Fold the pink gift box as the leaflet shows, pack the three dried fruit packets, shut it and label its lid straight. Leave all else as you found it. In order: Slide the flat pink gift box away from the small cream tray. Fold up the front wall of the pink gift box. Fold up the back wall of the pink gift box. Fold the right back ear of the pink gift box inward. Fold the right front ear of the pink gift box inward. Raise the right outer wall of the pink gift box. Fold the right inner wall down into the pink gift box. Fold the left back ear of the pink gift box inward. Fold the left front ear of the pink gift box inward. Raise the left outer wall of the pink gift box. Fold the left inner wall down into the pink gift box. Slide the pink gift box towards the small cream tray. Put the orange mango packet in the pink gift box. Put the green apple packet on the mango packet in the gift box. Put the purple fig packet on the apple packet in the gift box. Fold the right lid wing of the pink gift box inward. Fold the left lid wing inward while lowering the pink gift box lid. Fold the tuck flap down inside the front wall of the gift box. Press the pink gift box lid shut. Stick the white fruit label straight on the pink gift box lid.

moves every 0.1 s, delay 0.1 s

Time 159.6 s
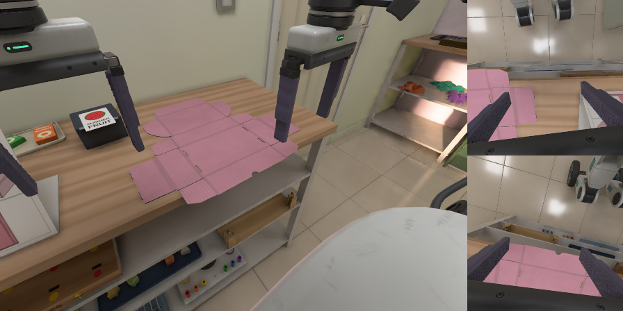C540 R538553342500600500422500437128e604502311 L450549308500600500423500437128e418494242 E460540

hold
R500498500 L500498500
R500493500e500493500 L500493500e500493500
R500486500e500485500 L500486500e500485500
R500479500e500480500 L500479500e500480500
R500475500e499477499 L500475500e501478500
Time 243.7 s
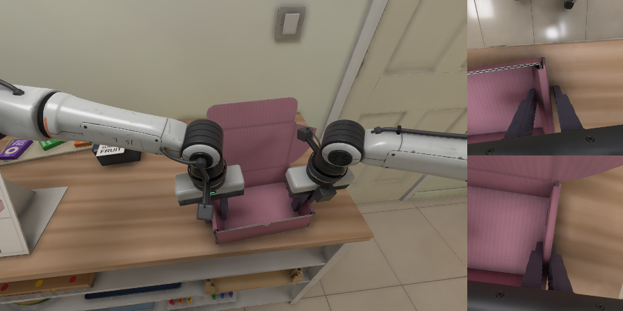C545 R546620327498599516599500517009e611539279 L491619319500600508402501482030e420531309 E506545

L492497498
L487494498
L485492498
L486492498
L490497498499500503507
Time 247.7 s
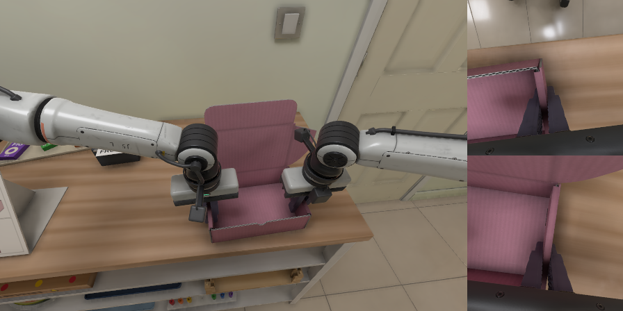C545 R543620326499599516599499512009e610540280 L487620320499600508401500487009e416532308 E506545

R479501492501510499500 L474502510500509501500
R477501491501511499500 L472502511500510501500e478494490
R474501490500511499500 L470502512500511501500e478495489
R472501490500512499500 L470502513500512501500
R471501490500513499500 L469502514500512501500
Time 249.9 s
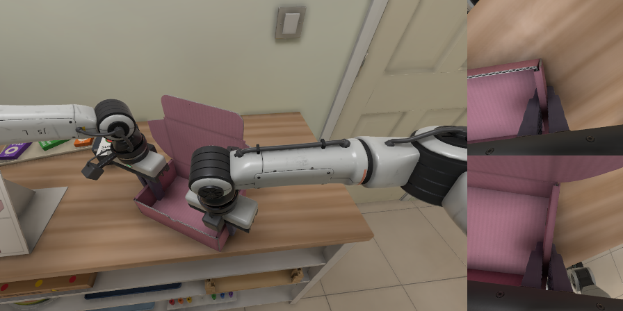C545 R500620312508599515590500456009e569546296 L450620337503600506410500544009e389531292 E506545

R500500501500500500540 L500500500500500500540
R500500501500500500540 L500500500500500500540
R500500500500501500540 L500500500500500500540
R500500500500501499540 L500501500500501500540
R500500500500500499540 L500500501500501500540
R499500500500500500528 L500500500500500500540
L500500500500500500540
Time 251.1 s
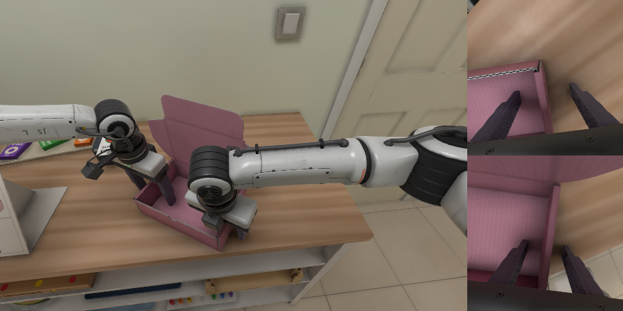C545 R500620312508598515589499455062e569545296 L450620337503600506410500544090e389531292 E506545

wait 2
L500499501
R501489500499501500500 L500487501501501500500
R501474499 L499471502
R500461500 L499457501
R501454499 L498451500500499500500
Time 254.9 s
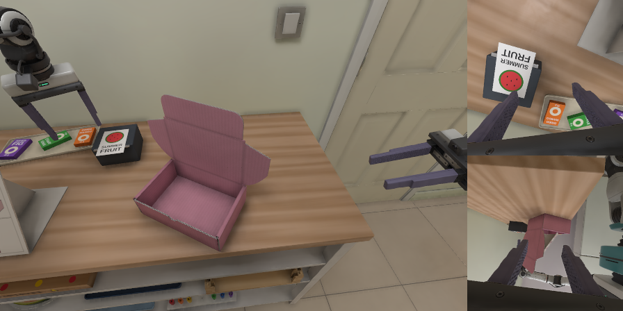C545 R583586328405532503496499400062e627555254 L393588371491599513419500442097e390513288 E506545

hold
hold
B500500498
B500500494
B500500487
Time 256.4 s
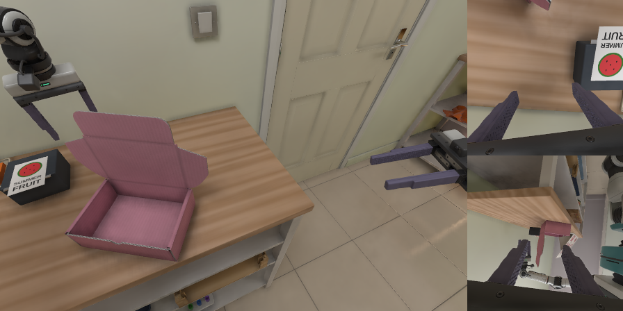C545 R584586328405532504495500400062e627555256 L393588372491599513419500442097e389511286 E506545

B500500426
B500500423
R500500499 B500500420
B500500418
B500500417
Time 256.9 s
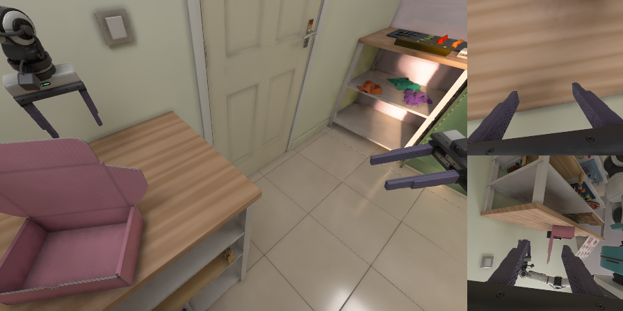C545 R584586327405532504495500400062e626555257 L393588372491599513419500442097e389511286 E506545

R500500500 L500500501 B500500416
B500500416
L501500500 B500500417
B500500418
B500500419
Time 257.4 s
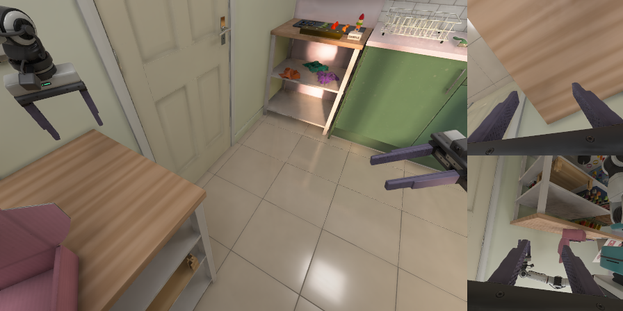C545 R584586328405532504495500400062e628555253 L394588372491599513419500442097e391511289 E506545

B500500421
B500500425
B500500428
L499500500 B500500432
B500500436
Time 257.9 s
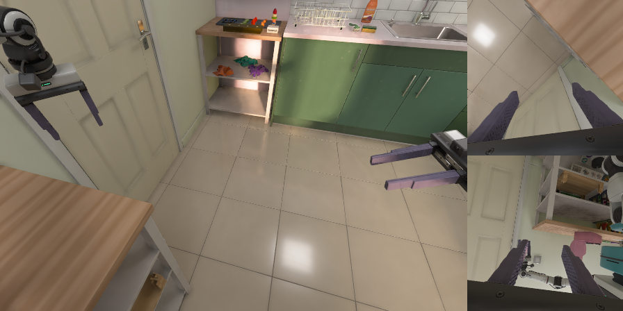C545 R584586328405532504495500400062e628555253 L393588372491599513419500442097e391511289 E506545

B500500441
L499500499 B500500447
R499500500 B500500452
B500500458
B500500464
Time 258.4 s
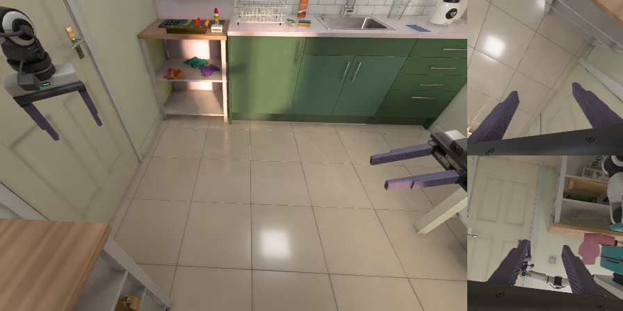C545 R584586328405532504495500400062e628555253 L393588372491599513419500442097e391511289 E506545

B500500471
R499500501 L499500500 B500500478
B500500485
R499500501500499500500 L498500499 B500500491
L499500499 B498500497
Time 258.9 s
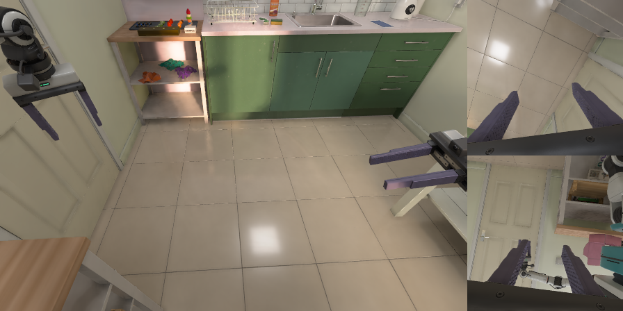C545 R583586328405532504496500400062e627556253 L393588371491599513419500442097e391511289 E506545

B490500500
B478500501
B465500500
B454500500
B446500500
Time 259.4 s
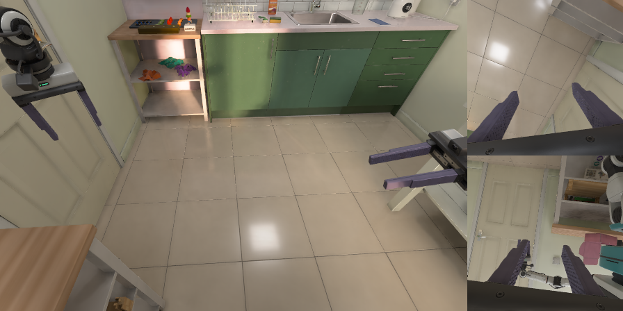C545 R583586328405532503496499400062e627556256 L393588371491599513419500442097e391511291 E506545

R500499499 B441500500
B437500499
B436500499
B437500500
B441500500
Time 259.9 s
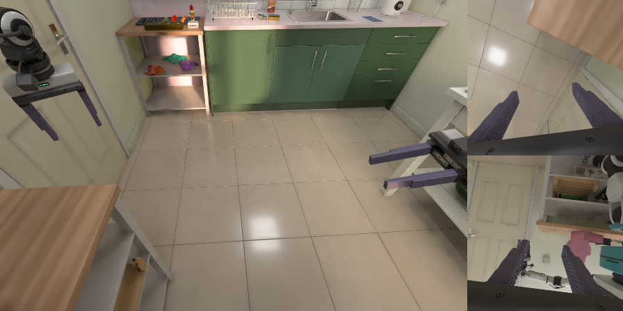C545 R583586328405532504496500400062e627556254 L393588371491599513419500442097e390511289 E506545

B448500500
B456500500
R500501501 B466500500
B478500500
B490500500
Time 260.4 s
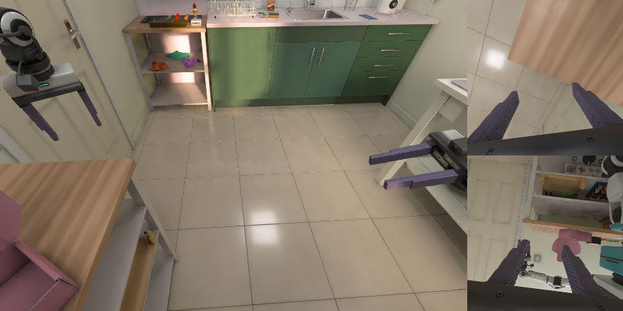C545 R583586328405532504496500400062e627556255 L393588371491599513419500442097e391511290 E506545

B498500503
B501500509
B501500517
B500500525
R499500500 L499500499 B500500533
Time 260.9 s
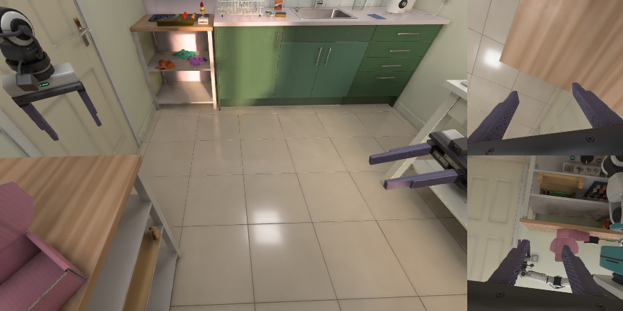C545 R583586328405532504496500400062e627556252 L393588371491599513419500442097e391511290 E506545

R499500501 B500500541
L499500500 B499500547
L499500500 B499500553
L499500499 B500500559
R499500500 B500500565
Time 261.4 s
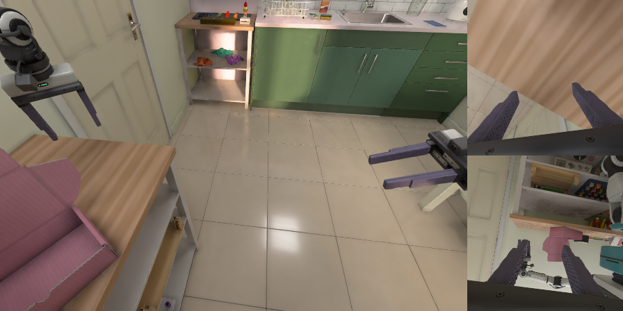C545 R583586328405532503496500400062e628556251 L392588371491599513419500442097e392511291 E506545

B500500569
B500500573
L499499499500499500500 B500500577
B500500580
B500500581
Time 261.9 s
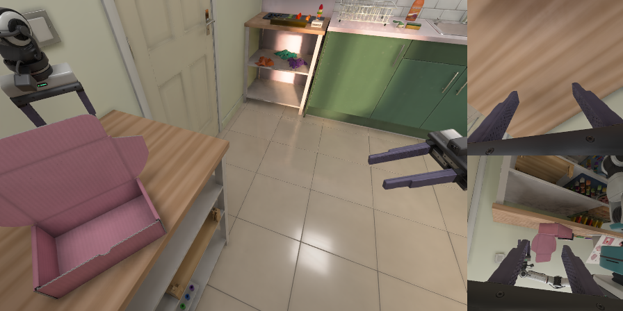C545 R583586328405532503496499400062e627556254 L392588371491599513419500441097e390511288 E506545

B500500582
B500500583
B500500582
B500500581
B500500579
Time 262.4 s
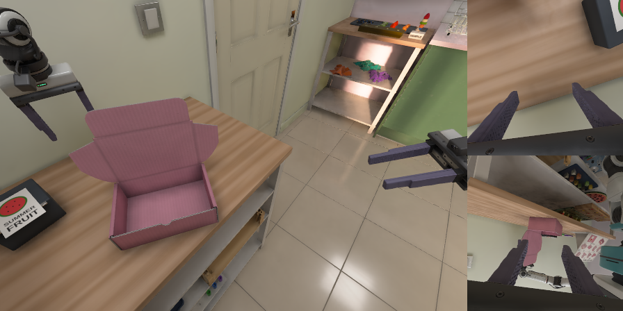C545 R583586328405532503496499400062e628556250 L392588371491599513419501441097e392511291 E506545

B500500577
B500500573
B500500569
L501500500 B500500564
B500500559
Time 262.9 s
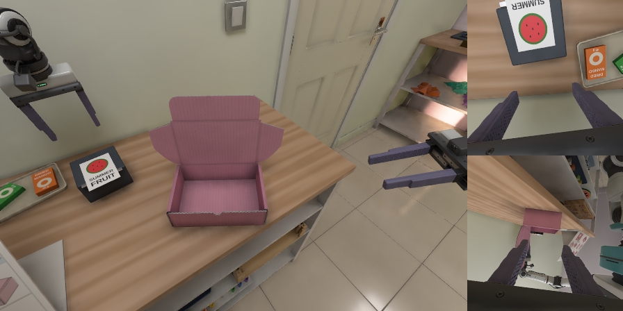C545 R583586328405532503496499400062e627556254 L392588371491599513419501441097e390511288 E506545

B500500553
B500500547
R501500500 L501500501 B500500540
B500500533
B500500525
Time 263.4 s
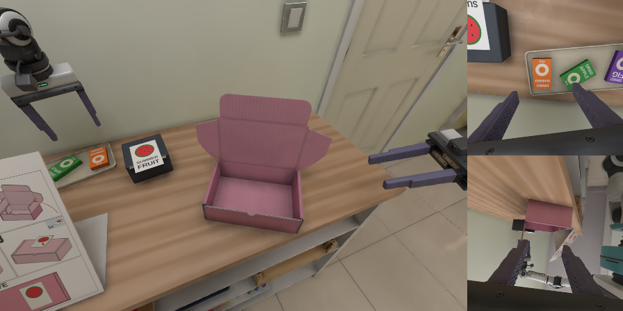C545 R583586328405532503496499400062e627556254 L393588371491599513419501441097e390511288 E506545

B500500517
R501500499 L501500501 B500500510
hold
L501500500
hold
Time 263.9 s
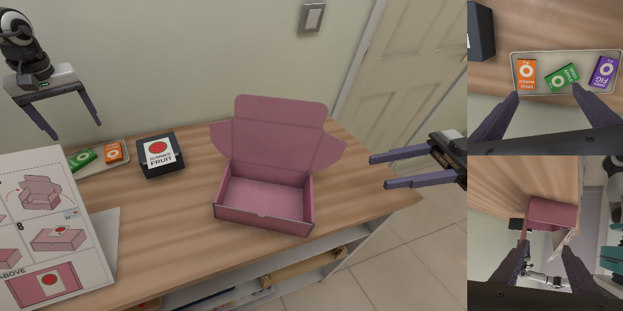C545 R583586328405532503496500400062e627556254 L393588371491599513419500441097e391511289 E506545

L500500500500501500500
hold
hold
R496493513501505506500 L505510503501503501463
R492485527502511512500 L510521507502506501500e499513504
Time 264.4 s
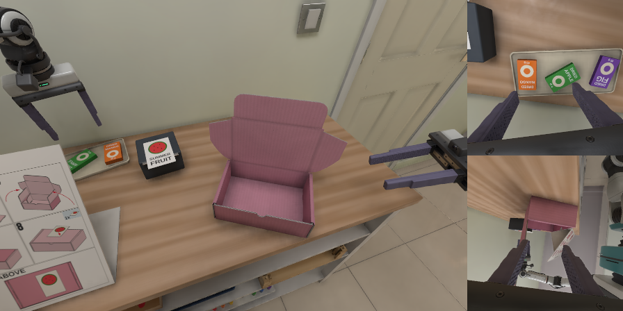C545 R583585328405531504495500400062e627556254 L393589372491599513418500442097e391511289 E506545

R491481534502513516500e491519503 L515531512503508502500e497524507
R492481532502513515500e489523503 L517536514504509503500e499528507
R495489520501508510500 L517534513504509502500
L514527510504507502500
L508514506502504501500
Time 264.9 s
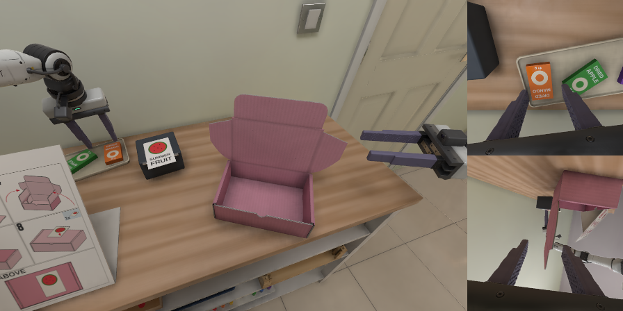C545 R580578342403509523477500403062e623564255 L402607378489597521410500456060e392523293 E506545

R500500500500501500500
R500500500 L500500500
hold
hold
Le502494500
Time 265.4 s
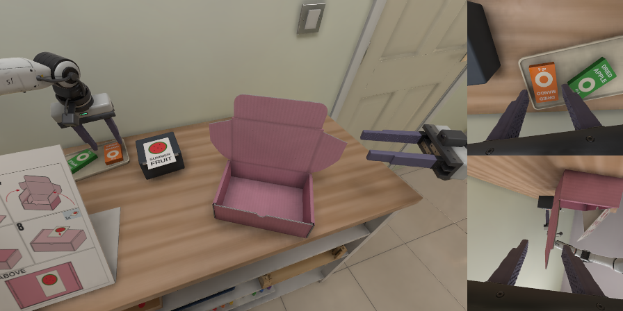C545 R580578342403509524476500403062e623564255 L403608378490597521409500458060e392524293 E506545

Le505488501
Le506488502
Le506489502
Le505490501
hold
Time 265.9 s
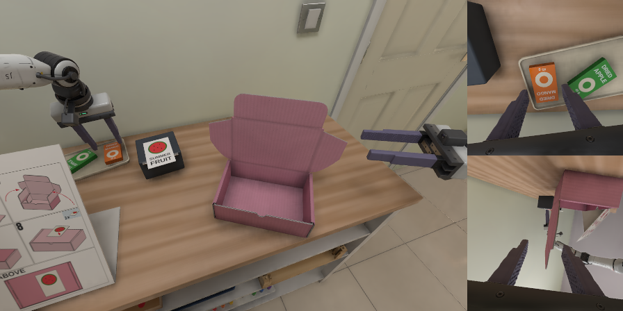C545 R580577342403509524476500403062e623564255 L403608378490597522409500458060e395518294 E506545

hold
L500502501
L499511503
L497520505501501500500e500517504
L497523504e498520503
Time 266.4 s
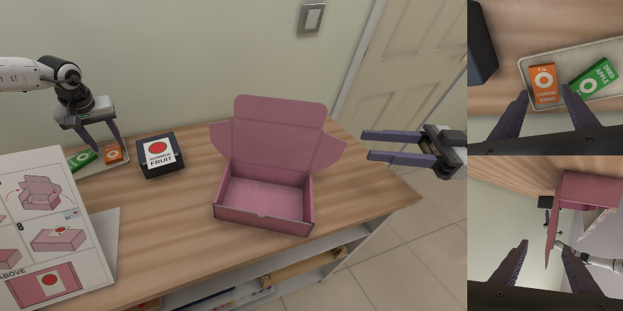C545 R580578342403509524476500403062e623564255 L402612380490597522409500458060e395521296 E506545

L498519502500500500500e499517502
L499510500e498512500
L497504499e496507497
L496500498e495504497
L496500498e496502497
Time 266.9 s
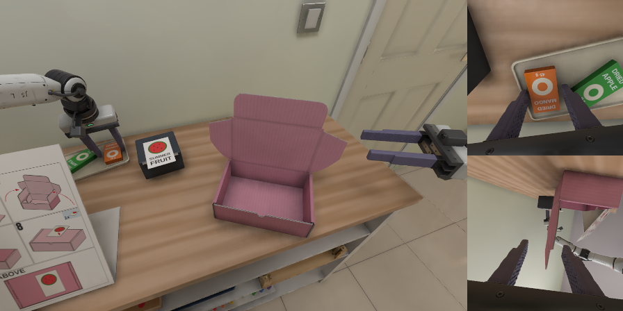C545 R580577342403509524476500403062e623564255 L401617380490597522409500458060e395527296 E506545

L497502499e498503499
L499503500
L500503500
L500503500
L500502500
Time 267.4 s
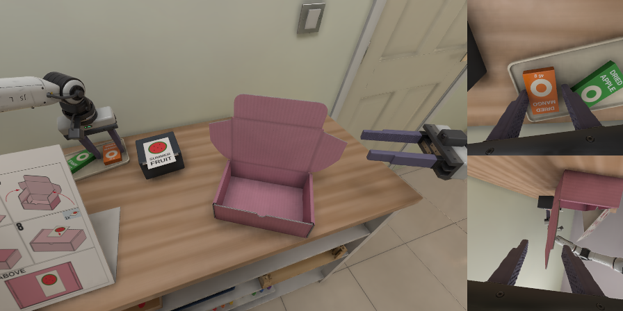C545 R580578342403509524476500403062e623564255 L400619379490597522409500458060e394528295 E506545

hold
hold
L500500500500500500497
L500500500500500500496
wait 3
L500500500500500500497
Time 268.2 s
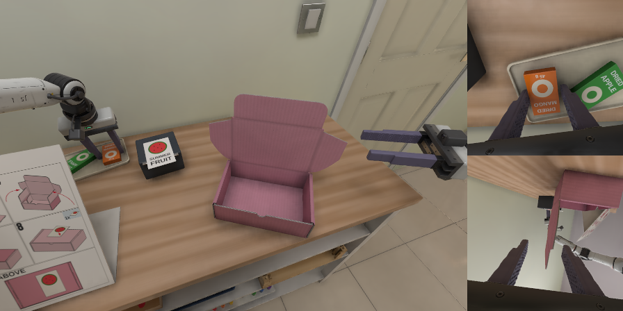C545 R580578342403509524476500403062e623564255 L400619379490597522409500458056e394528295 E506545

hold
L500500500500500500497
hold
L500500500500500500497
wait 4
L500485500
